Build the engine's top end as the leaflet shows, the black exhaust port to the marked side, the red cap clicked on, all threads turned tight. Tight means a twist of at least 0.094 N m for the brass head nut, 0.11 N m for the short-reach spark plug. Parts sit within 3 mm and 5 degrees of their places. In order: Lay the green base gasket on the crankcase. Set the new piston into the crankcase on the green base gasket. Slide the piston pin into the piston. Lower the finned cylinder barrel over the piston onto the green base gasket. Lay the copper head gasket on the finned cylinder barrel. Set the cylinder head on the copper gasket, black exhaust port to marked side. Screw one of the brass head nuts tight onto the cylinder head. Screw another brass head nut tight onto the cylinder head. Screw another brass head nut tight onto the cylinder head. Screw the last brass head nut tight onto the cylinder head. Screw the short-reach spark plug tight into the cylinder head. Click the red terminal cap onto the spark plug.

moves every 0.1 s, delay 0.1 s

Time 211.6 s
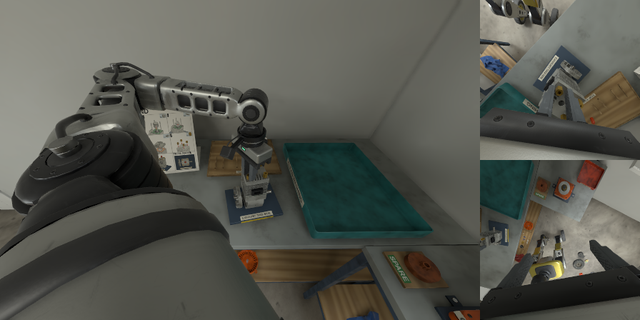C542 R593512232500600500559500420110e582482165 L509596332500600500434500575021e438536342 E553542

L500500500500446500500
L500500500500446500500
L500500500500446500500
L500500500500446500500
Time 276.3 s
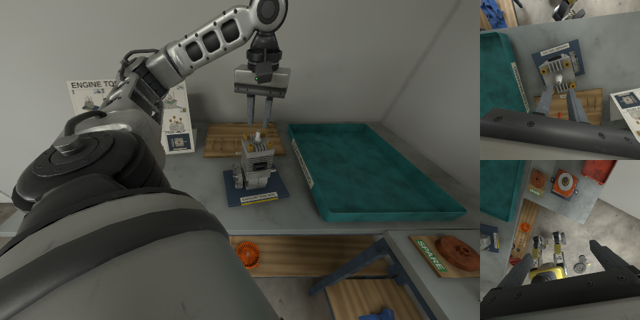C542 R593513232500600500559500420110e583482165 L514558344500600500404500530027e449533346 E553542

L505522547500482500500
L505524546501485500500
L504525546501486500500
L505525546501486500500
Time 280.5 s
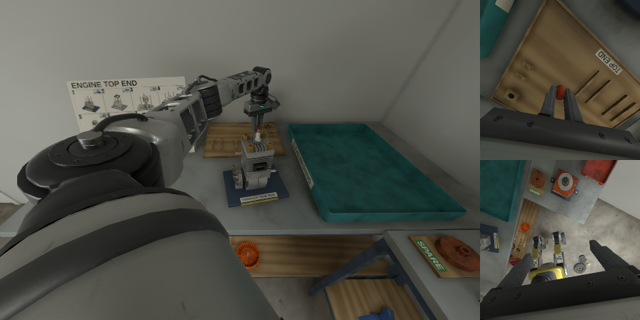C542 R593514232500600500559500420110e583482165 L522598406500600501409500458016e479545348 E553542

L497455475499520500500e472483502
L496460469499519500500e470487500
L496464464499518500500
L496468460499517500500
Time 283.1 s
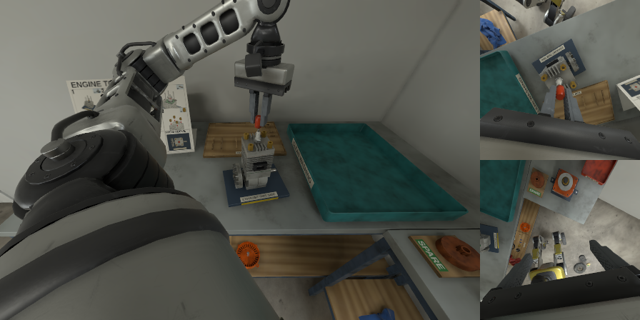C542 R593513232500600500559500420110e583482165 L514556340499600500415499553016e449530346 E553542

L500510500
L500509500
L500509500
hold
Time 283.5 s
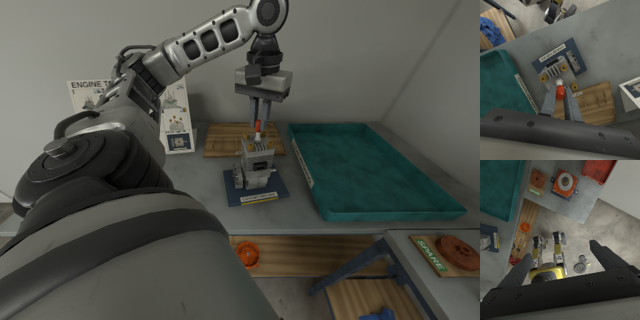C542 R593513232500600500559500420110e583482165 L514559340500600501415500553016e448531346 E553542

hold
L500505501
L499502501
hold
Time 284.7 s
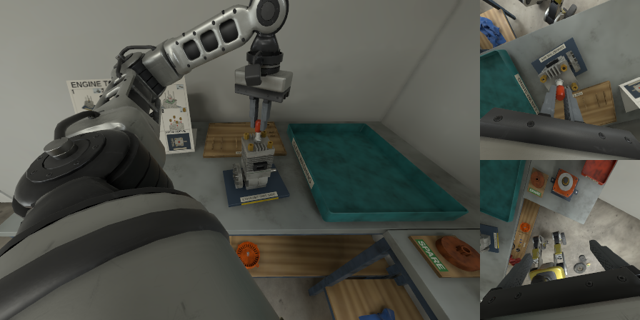C542 R593513232500600500559500420110e583482165 L514559340500600501415500553016e448531346 E553542

hold
L500502501
L499502500
L499505500
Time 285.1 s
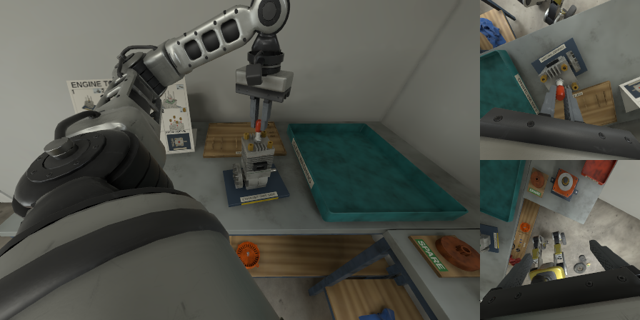C542 R593513232500600500559500420110e583482165 L514559340500600500415500553016e448531346 E553542

L499508500
hold
hold
L498505501
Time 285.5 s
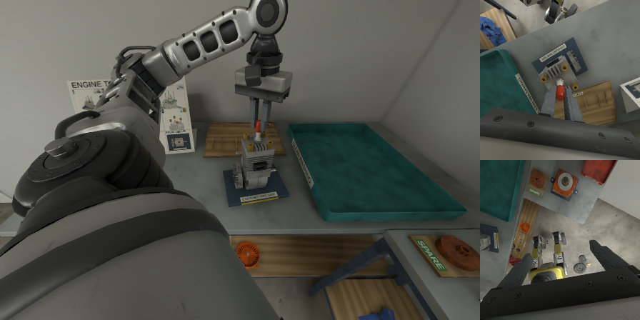C542 R593513232500600500559500420110e583482165 L514559340501600501415501553016e447532346 E553542

L496503501
L496502499
L498502498
L499502497
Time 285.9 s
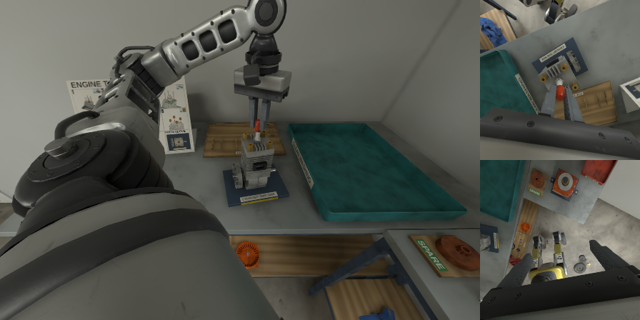C542 R593513232500600500559500420110e582482165 L514559340501600501415501553016e447532345 E553542

L501502497
L502502499
L502501502
L501500503
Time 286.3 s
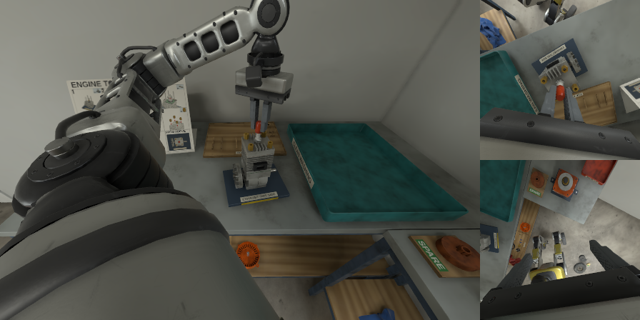C542 R593513232500600500559500420110e583482165 L514559339500600500415500553016e448532346 E553542

L501500504
L500500504
L498500504
L498499503
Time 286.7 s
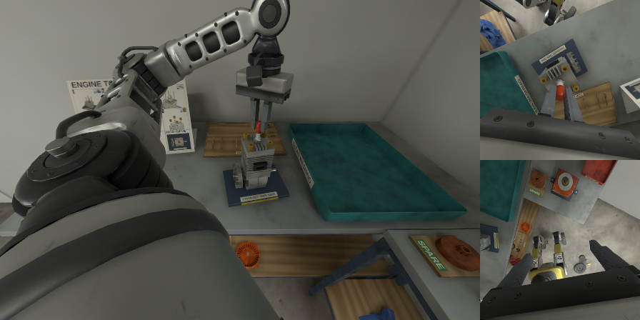C542 R593513232500600500559500420110e583482165 L515560340500600499416500554016e448532346 E553542

L499500501
L499502501
L499505501
hold
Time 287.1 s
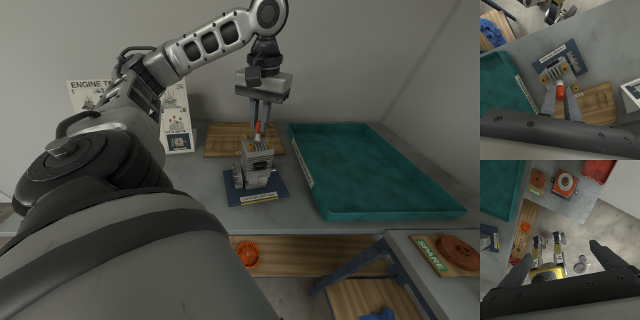C542 R593513232500600500559500420110e583482165 L514560340500600500416500554016e447532346 E553542

hold
hold
L499504502
L499508502
L499510502
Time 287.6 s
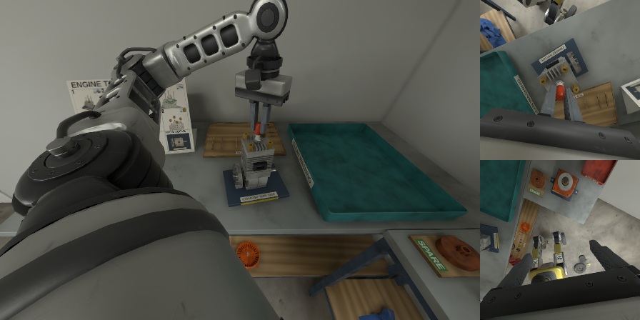C542 R593513232500600500559500420110e583482165 L514561340501600500416500554016e447532346 E553542

L499513502
L499516502
L499516502
L499514501
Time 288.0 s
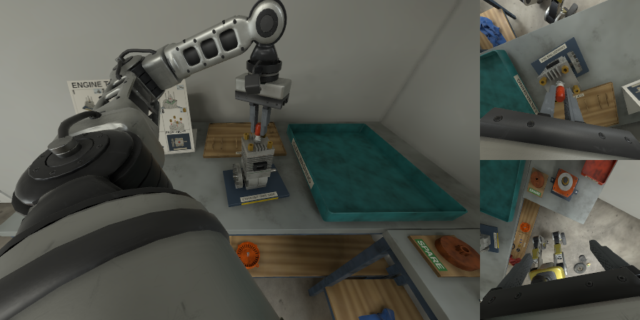C542 R593513232500600500559500420110e583482165 L515563340501600501415501553017e446533346 E553542

hold
hold
L499508501
L499504501
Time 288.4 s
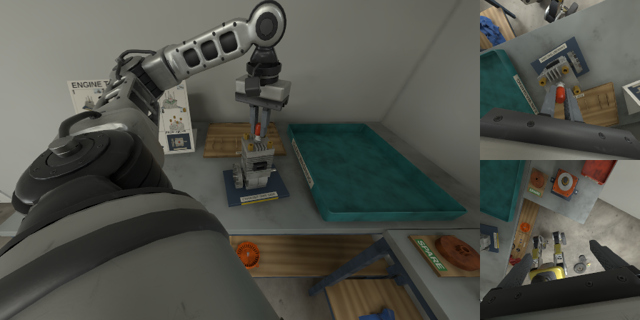C542 R593513232500600500559500420110e583482165 L515563340501600501415500553016e446533346 E553542

L499501501
L499498501
hold
hold
hold
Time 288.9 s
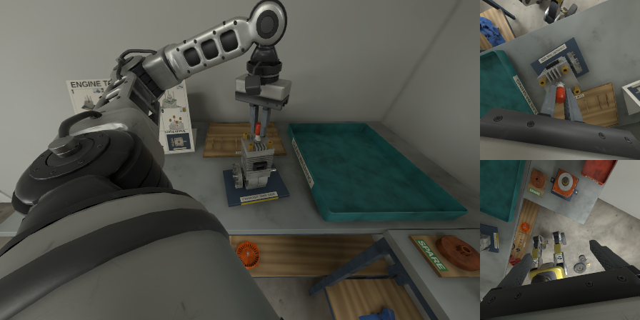C542 R593513232500600500559500420110e582482165 L514563339500600500415500553016e447533345 E553542

hold
hold
L500497500
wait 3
L500497500500500500518
hold
L500499500499500501500
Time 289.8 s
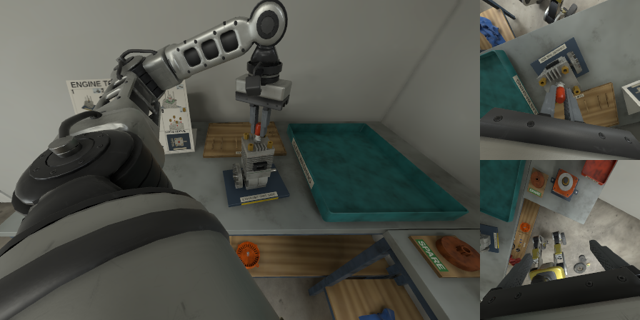C542 R593513232500600500559500420110e583482165 L515562340501600501415500553034e447533346 E553542

L500501500
L500494500
L500482500
L503472493500500500536
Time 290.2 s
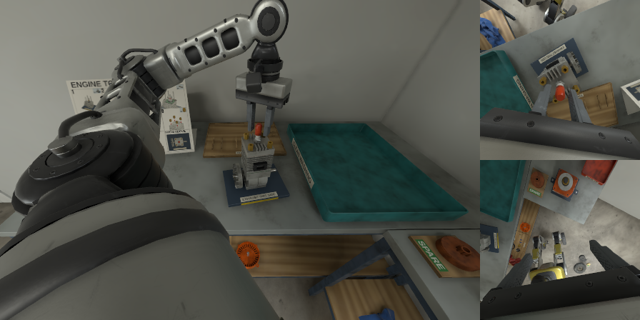C542 R593513232500600500559500420110e583482165 L515561340500600500415500553034e448532346 E553542

L508467481e517481503
L513471469e519474502
L518483458e524473501
L520492454e528479501
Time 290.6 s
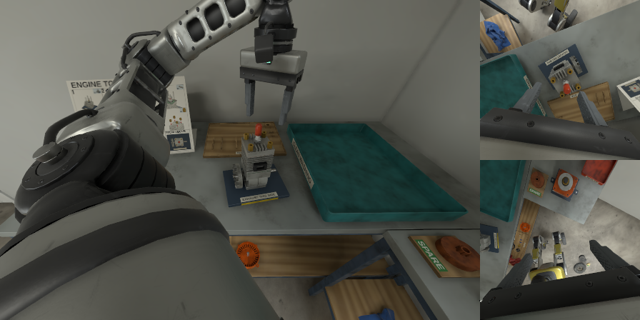C542 R593513232500600500559500420110e583482165 L518548332500600500415500553070e454525347 E553542

L519495457e530483500
L515496465
L511497475
L507499485
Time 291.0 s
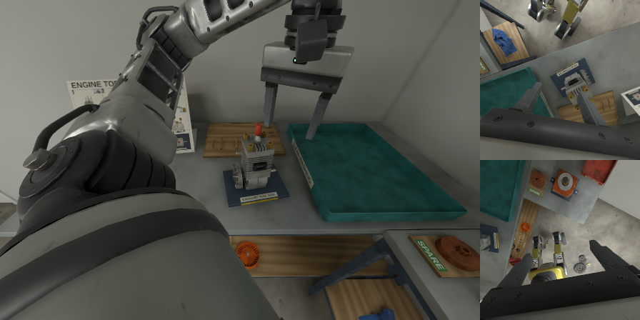C542 R593513232500600500559500420110e583482165 L525545313500600500415499553070e467517347 E553542

L503500494
hold
hold
hold
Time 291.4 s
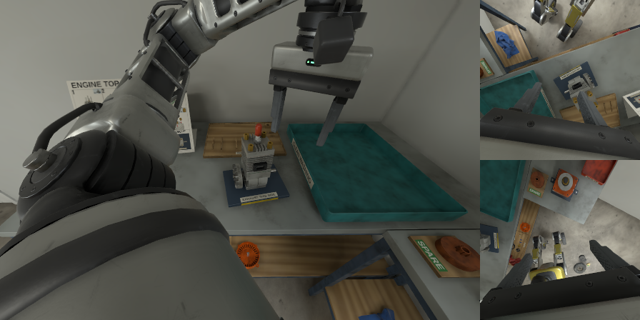C542 R593513232500600500559500420110e583482165 L527545309500600500415500553070e470515346 E553542

hold
hold
hold
hold
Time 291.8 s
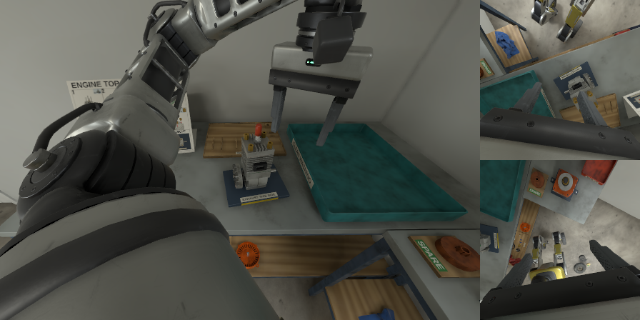C542 R593513232500600500559500420110e583482165 L527545309500600500415500553070e470516346 E553542

hold
hold
hold
hold
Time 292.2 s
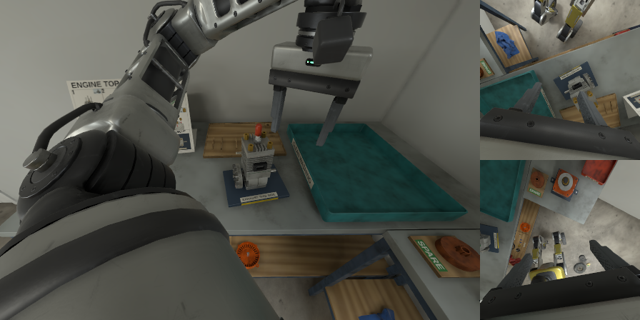C542 R593513232500600500559500420110e583482165 L527545309500600500415500553070e470516346 E553542

done
